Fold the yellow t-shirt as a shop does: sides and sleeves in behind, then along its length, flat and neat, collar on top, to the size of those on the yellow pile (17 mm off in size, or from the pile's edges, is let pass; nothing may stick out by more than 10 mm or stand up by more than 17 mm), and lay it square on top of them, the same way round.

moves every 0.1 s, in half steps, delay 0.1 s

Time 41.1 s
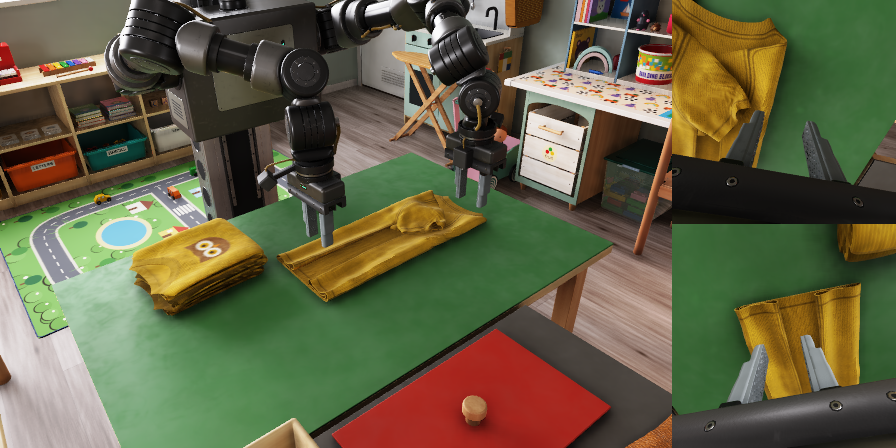C532 R487635457500600500438500578036e428545470 L562635488501600501562500422042e550551546

B504500563
R503500501 L502498503 B505500571
B505500576
R501500502 B506500580
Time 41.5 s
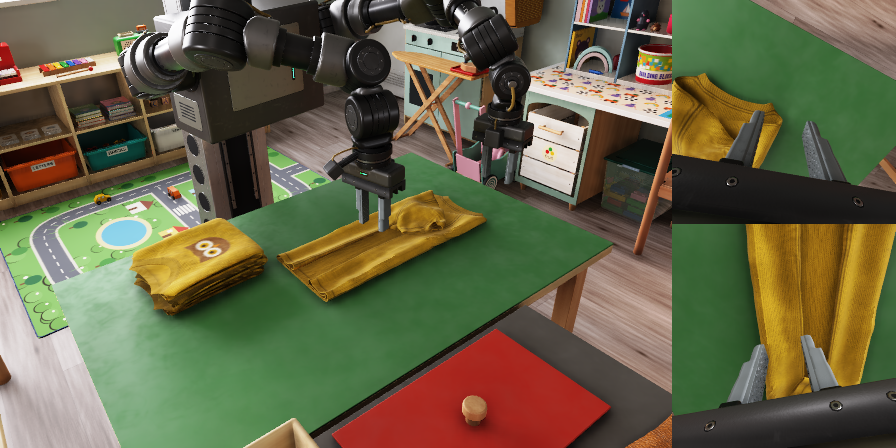C532 R514635469500600500424500566036e451545470 L581635513500600501576500435042e558551566

B505500580
L499500503 B505500577
B505500570
L497498499 B505500562
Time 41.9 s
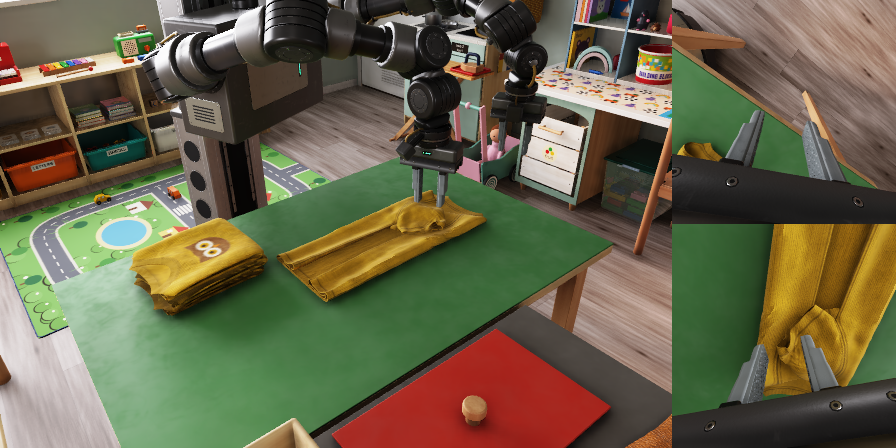C532 R542636489500600500412500547036e481545477 L598635548500600501588500453042e563551594

R499498498 B504500551
L498500497 B503500540
B502500526
R496500498 L498498497 B502500512
